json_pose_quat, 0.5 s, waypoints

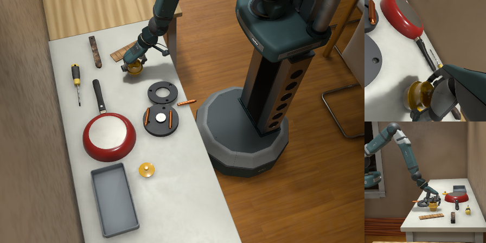R 574 -102 45, -1 -22 -98, 100 9 -4, 42, tips 15 8 121, 15 86 122, 7 44 69. Base. Camera 793 875 1293, -21 -46 -87, -92 39 2
{"arm": {"position": [0.574, -0.102, 0.045], "rotation": [0.068, 0.669, 0.736, -0.086], "gripper": 0.042, "thumb": [0.015, 0.008, 0.121], "index": [0.015, 0.086, 0.122], "middle": [0.007, 0.044, 0.069]}, "base": [0.000, 0.000, 0.000]}

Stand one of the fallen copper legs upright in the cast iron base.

{"arm": {"position": [0.574, -0.102, 0.050], "rotation": [0.068, 0.668, 0.736, -0.085], "gripper": 0.045, "thumb": [0.015, 0.006, 0.121], "index": [0.015, 0.088, 0.122], "middle": [0.007, 0.044, 0.074]}}
